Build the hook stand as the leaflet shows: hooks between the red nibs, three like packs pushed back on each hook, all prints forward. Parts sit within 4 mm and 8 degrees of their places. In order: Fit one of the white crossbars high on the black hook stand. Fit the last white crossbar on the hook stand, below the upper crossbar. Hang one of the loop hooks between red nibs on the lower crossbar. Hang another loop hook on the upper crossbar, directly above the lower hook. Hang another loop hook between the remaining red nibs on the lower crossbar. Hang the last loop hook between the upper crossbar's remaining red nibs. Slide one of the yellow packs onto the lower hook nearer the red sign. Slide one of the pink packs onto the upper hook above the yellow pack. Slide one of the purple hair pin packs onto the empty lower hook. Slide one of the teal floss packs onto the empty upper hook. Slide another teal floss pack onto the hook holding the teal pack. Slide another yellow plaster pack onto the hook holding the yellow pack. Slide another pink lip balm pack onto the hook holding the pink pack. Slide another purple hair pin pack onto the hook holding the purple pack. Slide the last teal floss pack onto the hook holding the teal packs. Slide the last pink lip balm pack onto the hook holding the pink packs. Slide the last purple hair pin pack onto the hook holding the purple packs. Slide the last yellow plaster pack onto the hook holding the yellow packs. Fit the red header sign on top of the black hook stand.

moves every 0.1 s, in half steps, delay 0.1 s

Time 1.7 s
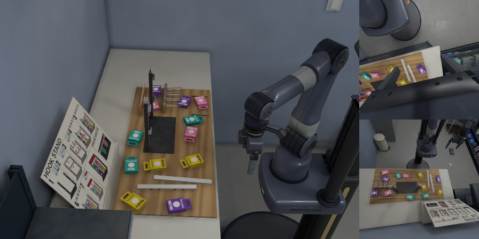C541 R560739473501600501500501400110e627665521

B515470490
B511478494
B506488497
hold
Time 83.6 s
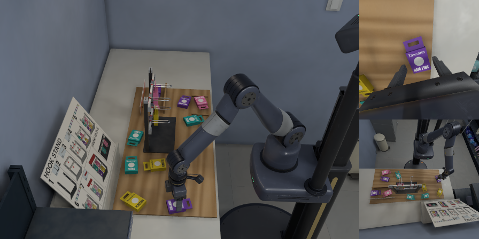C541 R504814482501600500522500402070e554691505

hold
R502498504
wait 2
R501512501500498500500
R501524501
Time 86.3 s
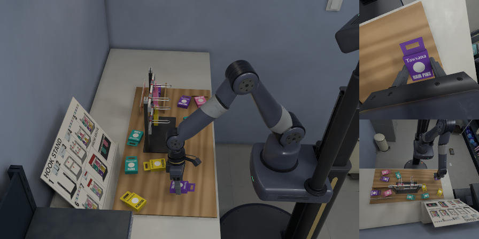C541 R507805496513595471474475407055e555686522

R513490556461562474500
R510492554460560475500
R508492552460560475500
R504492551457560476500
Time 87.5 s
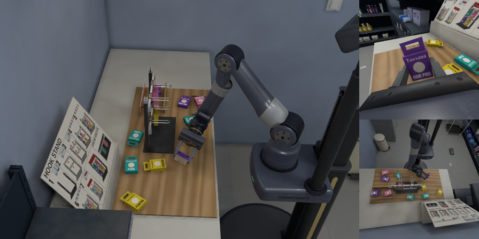C541 R507801532448530420415478547055e552700570

R495498572462566494500
R493500579465570497500
R492502589470572499500
R490506604476572502500
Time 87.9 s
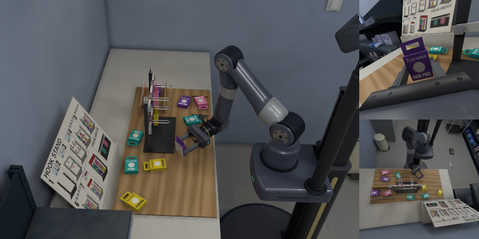C541 R506801547417515446445496584055e553706579

R489506613483572506500
R480506611495564511500
R471506597503552514500
R466502564505534513500
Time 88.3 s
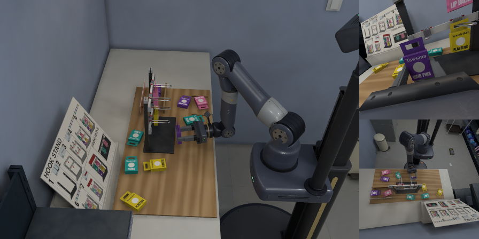C541 R502802571401507492492503600055e552714584

R470498529504516510500
R482498507
R494498500503502503500
hold
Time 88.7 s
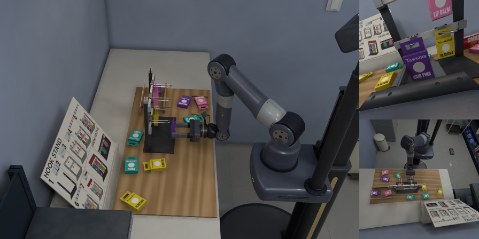C541 R497803578400501503503500600055e548718582

hold
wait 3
R500498497
hold
hold
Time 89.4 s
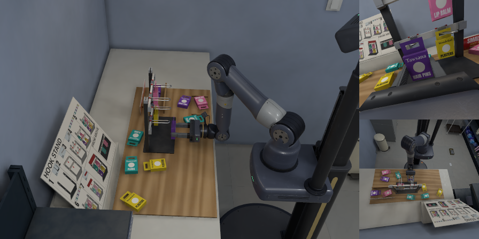C541 R497803577400501504504500600055e547718582

hold
R490500499499498501500
R477500498497498503500
R462500499
R448500503
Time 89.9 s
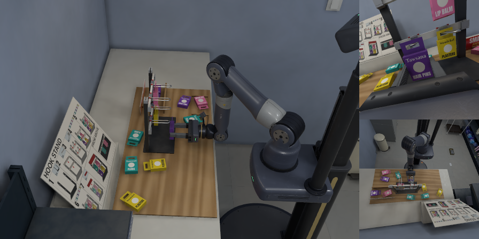C541 R495803577400500503503501600055e546718581

R442500503
R442500503
R445500503
R455502501
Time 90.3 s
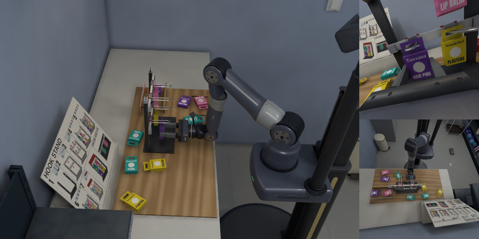C541 R481803578400500503503501600055e542719574

R470502499
R486502500500500500511
hold
hold
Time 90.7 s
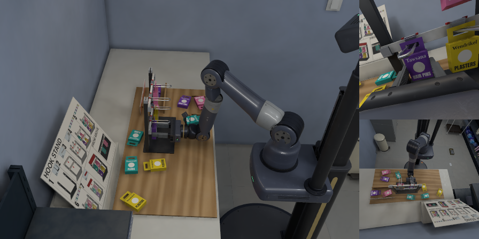C541 R475804578400500503503501600056e540719572

hold
hold
hold
R511498500
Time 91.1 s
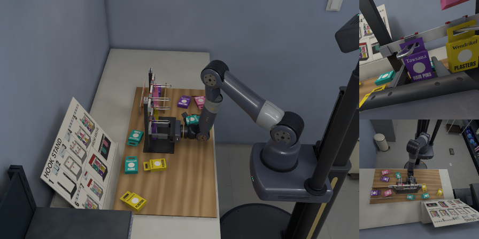C541 R475804578400500503503501600066e540720572

R523498499
R537500499
R549498492503498500504
R568494460513484493500
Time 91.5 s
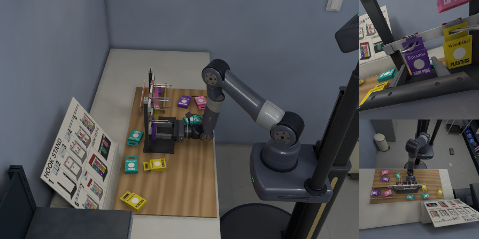C541 R481804577400500503503501600066e541719574

R576490426525466488500
R564488401535452492500
R547488387542440502500
R531488389546436510500
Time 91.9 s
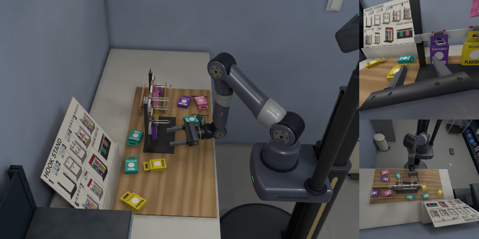C541 R495802560403508477475481595070e547713577

R523490400547436517500
R518492409547438523500
R515492418546438527500
R512494423543440530500
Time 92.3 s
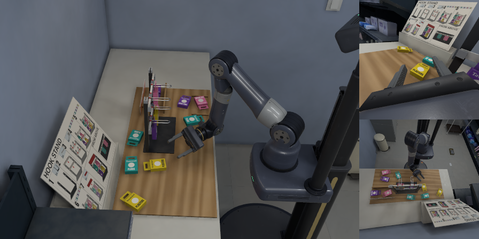C541 R499800539422510438443446562070e548709575

R510496432542442534500
R508494436540442536500
R508494439539442537500
R507496443538442539500
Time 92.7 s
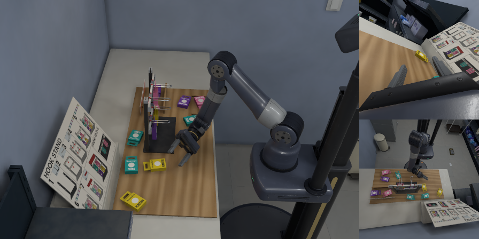C541 R501799525452517414444419515070e546706568

R503496448538444539500
R500496450536444540500
R499496455535442542500
R496496458534442543500
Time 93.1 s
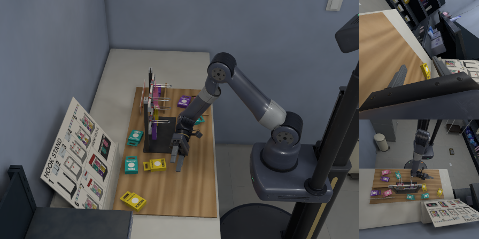C541 R502798513484533407474408472070e544702558

R491496461531444543500
R484496465529444545500
R477494472529444545500
R468494484531446546500
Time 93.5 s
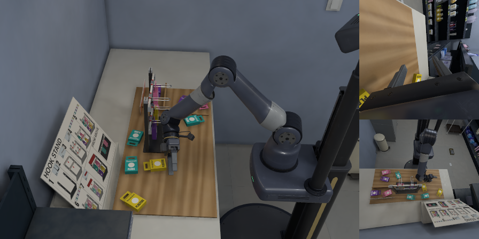C541 R499798505509553416523417450070e543699546

R459494497531446546500
R451496511532446545500
R447498524534446546500
R446500537535446544500
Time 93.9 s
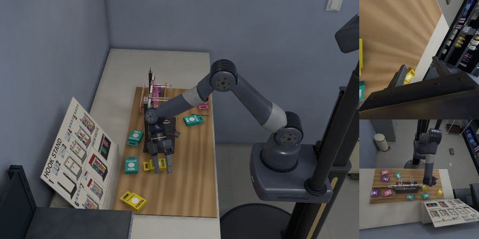C541 R487797507517579441574450455070e543698537

R442502547538446539500
R438506557540446536500
R434512564542446534500
R428522572545444529500
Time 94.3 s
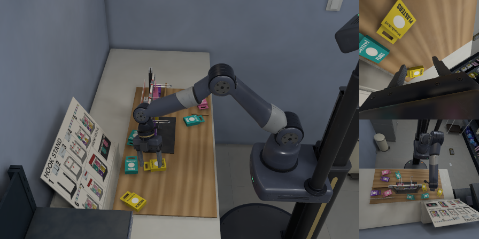C541 R475798517512594469595480478070e541699534

R423532575544444523500
R427546565532464516500
R435554551519484512500
R457546534510496507500
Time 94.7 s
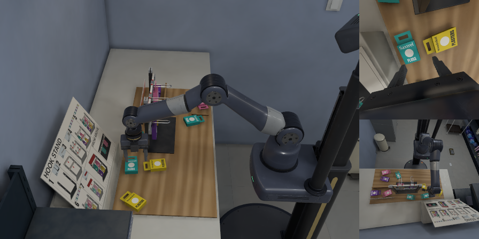C541 R456808532502600499600498509070e532713532

R479530516503500503500
R492516506
hold
hold
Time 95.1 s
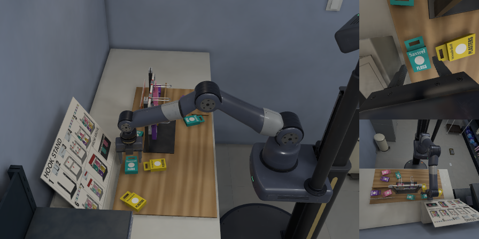C541 R453812534501600500600499509070e530718533

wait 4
R503498503
hold
hold
hold
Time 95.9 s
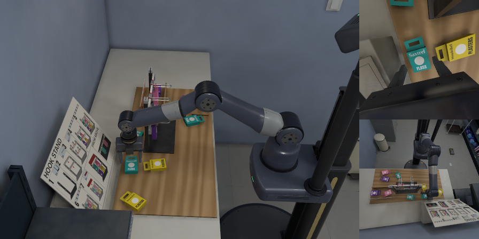C541 R453812534501600500600499509070e530718533

R501510501
R501522501501500501500
R501530501
R503530500
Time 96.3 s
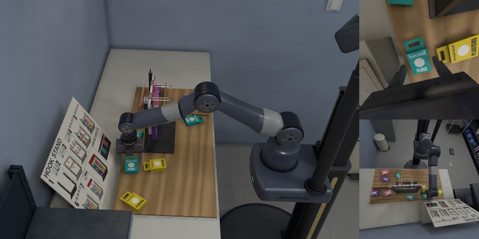C541 R453816535501600501600499509070e529719533

R503522500
R501512501
hold
hold
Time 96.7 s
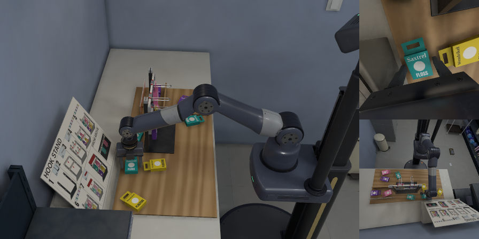C541 R453820535501600501600499509070e528722533

R503498500500500500483
hold
hold
R501500501
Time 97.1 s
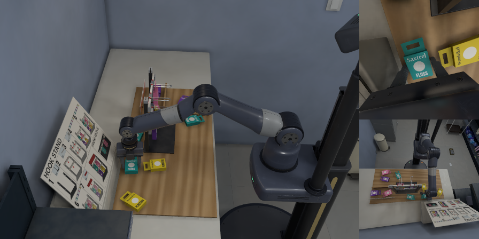C541 R454820534501600501600499509056e528722533

hold
hold
R501490501
R501476501
R500456500
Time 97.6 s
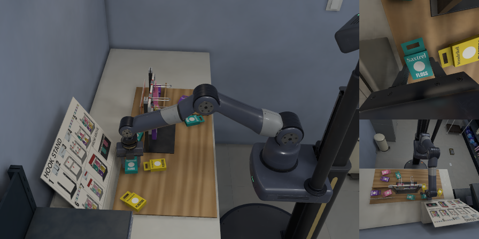C541 R453819535501600501600499509055e528722533

R503436497500500503500
R514410488500498506500
R532392478497500506500
R559402468486514500500
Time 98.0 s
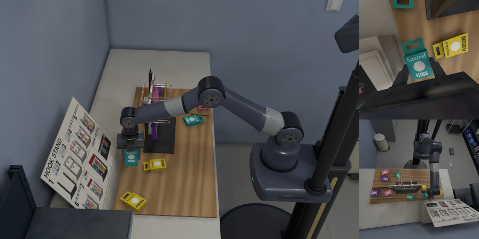C541 R455803533498600501600502510055e533712532

R577424460474530492500
R580444463463546487500
R574458471457558481500
R567466479456562477500
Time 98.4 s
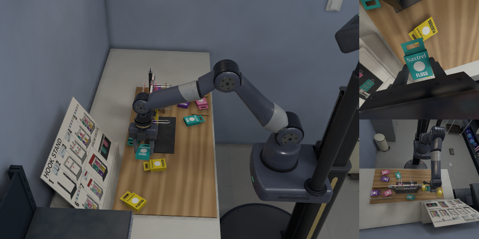C541 R471788525501598480598495483055e545695533

R565470482456562474500
R561474489457560473500
R556476493457560473500
R551480499458560471500
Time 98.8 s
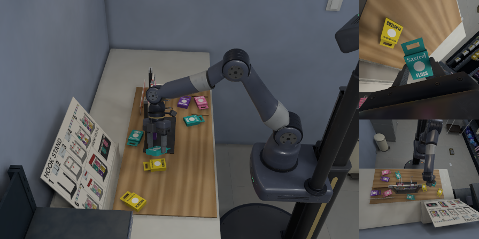C541 R484782521502586449578467447055e554687539

R547482503460560467500
R543482507458558466500
R541482509458558466500
R539484515460556467500
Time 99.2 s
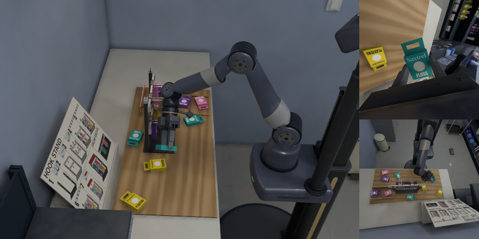C541 R493778522492567427538434435055e560683546

R536484518460556467500
R532486522458554466500
R529488522458554466500
R527488526455554466500
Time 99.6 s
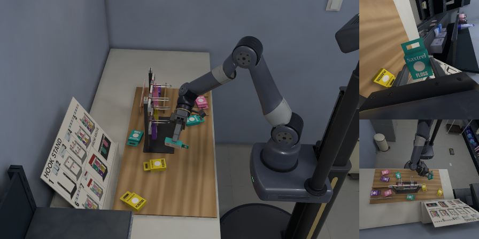C541 R501775526473547416492412453055e565681552

R525488529457552467500
R523490533454552467500
R522490535454552470500
R519492538454552470500
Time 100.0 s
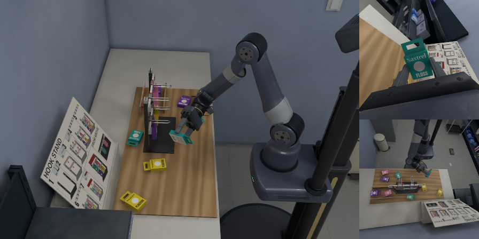C541 R506772534445527421455411501055e570680559

R518494542453554471500
R517494546451554473500
R518494551450552474500
R517496555450552477500
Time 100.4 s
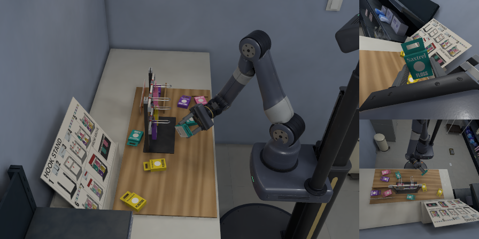C541 R509771542423517438448428545055e573680563

R514498560449554479500
R511498566449554484500
R509498575449556487500
R496500585447556491500
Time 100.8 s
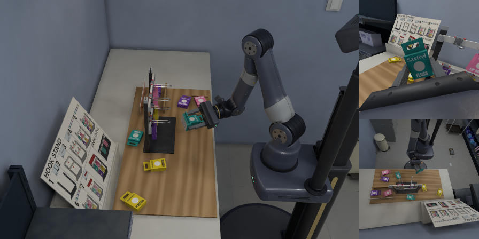C541 R512770556406511469467461586055e576680566

R482500591449552498500
R457500580455542507500
R436498561466530512500
R441498530482514510500
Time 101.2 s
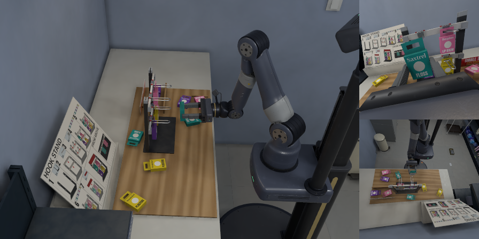C541 R506771574400505501501496600055e573683568

R461496509496502507500
R480496500
hold
hold
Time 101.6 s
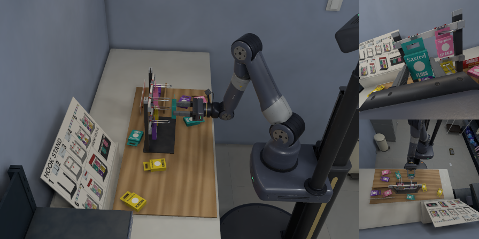C541 R499770577400501504504501600055e567686568

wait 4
R499500499
hold
hold
hold
R492496500501498501500
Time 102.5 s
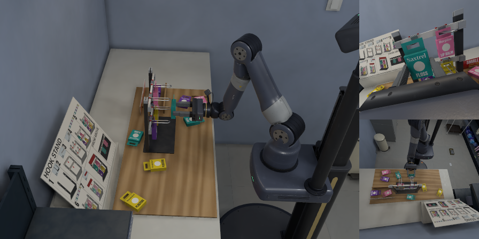C541 R498771577400501504504501600055e567686567

R479494499502498504500
R460496501
R448498503
R442500503
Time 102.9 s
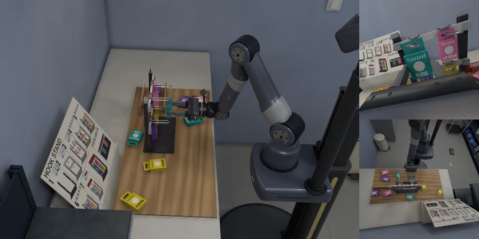C541 R492770577400499503503500600055e565687566

R443502501
R446500501
R453500503
R470502502
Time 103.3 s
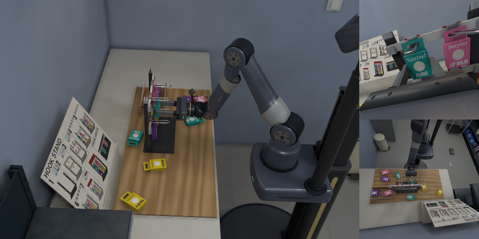C541 R479770578400499503503500600055e560689564

R489502500500500500511
hold
hold
hold
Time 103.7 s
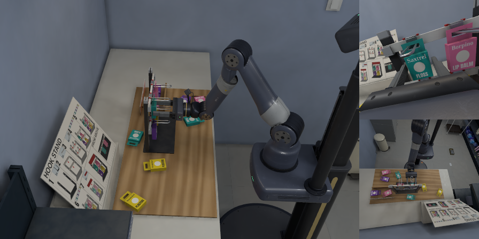C541 R476771578400499503503500600066e558691563

hold
R500500500
hold
hold
R503498500
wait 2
R511498500
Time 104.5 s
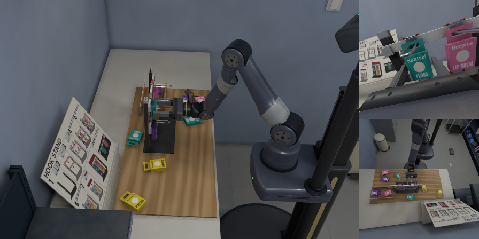C541 R476771578400499503503500600066e558691563

R523498499
R537500499
R551500502500502500500
R577502524497510494500
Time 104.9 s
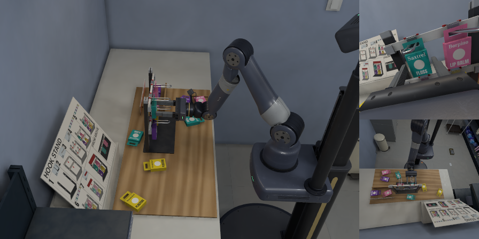C541 R481771578400499503503500600066e559690564

R597502549494518492497
R598478571497526497500
R580448584504528504500
R557420591512524511500
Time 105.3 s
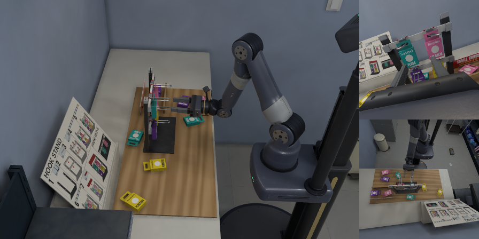C541 R500770587401503515515502599063e570685568

R536402590517520517500
R516392584522516521500
R503386578525514521500
R492382572526510522500
